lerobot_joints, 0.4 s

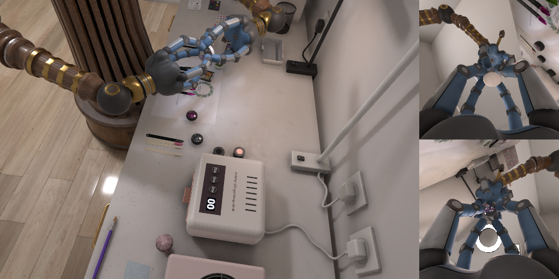R joints 51 37 -87 78 130 -63 -117, 640 33 918, -4 100 -2, -32 0 95, 34, tips 0 -29 177, 33 0 179, -2 24 176, -21 0 174. L joints 59 22 -67 80 111 -84 -88, 625 69 918, 1 -100 1, -5 -1 -100, 34, tips 0 29 179, 20 1 179, 0 -25 180, -37 -1 180. Torso joints 392. Camera 1131 -360 1442, -40 38 -84, 61 79 7
{"right_j1.pos": 50.9, "right_j2.pos": 37.2, "right_j3.pos": -87.0, "right_j4.pos": 78.1, "right_j5.pos": 130.3, "right_j6.pos": -63.2, "right_j7.pos": -117.3, "right_grip.pos": 17, "right_thumb_x.pos": 0.0, "right_thumb_y.pos": -28.7, "right_thumb_z.pos": 177.2, "right_index_x.pos": 32.8, "right_index_y.pos": 0.4, "right_index_z.pos": 178.7, "right_middle_x.pos": -1.6, "right_middle_y.pos": 24.4, "right_middle_z.pos": 175.5, "right_ring_x.pos": -21.4, "right_ring_y.pos": 0.1, "right_ring_z.pos": 174.3, "left_j1.pos": 59.0, "left_j2.pos": 22.1, "left_j3.pos": -66.5, "left_j4.pos": 80.4, "left_j5.pos": 110.5, "left_j6.pos": -83.8, "left_j7.pos": -87.7, "left_grip.pos": 17, "left_thumb_x.pos": 0.0, "left_thumb_y.pos": 28.8, "left_thumb_z.pos": 179.2, "left_index_x.pos": 19.8, "left_index_y.pos": 0.6, "left_index_z.pos": 179.3, "left_middle_x.pos": 0.1, "left_middle_y.pos": -24.6, "left_middle_z.pos": 180.3, "left_ring_x.pos": -37.3, "left_ring_y.pos": -0.7, "left_ring_z.pos": 179.9, "t1.pos": 391.5}

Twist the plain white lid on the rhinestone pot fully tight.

{"right_j1.pos": 51.0, "right_j2.pos": 37.1, "right_j3.pos": -86.9, "right_j4.pos": 78.2, "right_j5.pos": 130.4, "right_j6.pos": -62.9, "right_j7.pos": -117.1, "right_grip.pos": 34, "right_thumb_x.pos": 0.0, "right_thumb_y.pos": -43.4, "right_thumb_z.pos": 179.4, "right_index_x.pos": 44.8, "right_index_y.pos": -0.1, "right_index_z.pos": 179.2, "right_middle_x.pos": 0.4, "right_middle_y.pos": 43.4, "right_middle_z.pos": 178.5, "right_ring_x.pos": -43.4, "right_ring_y.pos": 0.1, "right_ring_z.pos": 178.2, "left_j1.pos": 59.0, "left_j2.pos": 22.0, "left_j3.pos": -66.6, "left_j4.pos": 80.4, "left_j5.pos": 110.4, "left_j6.pos": -83.9, "left_j7.pos": -87.7, "left_grip.pos": 10, "left_thumb_x.pos": -1.0, "left_thumb_y.pos": 13.9, "left_thumb_z.pos": 172.3, "left_index_x.pos": 7.1, "left_index_y.pos": 4.9, "left_index_z.pos": 173.4, "left_middle_x.pos": -1.4, "left_middle_y.pos": -11.5, "left_middle_z.pos": 174.3, "left_ring_x.pos": -15.0, "left_ring_y.pos": 3.1, "left_ring_z.pos": 169.8, "t1.pos": 391.5}
